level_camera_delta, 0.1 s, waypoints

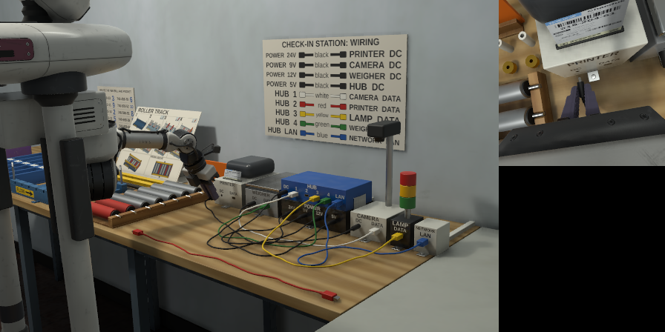R -136 481 1795, 34 87 36, 72 1 -69, 12. Base. Camera 523, -1 21 98, 100 4 0

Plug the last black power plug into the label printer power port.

R506498508500498500488 B500499500
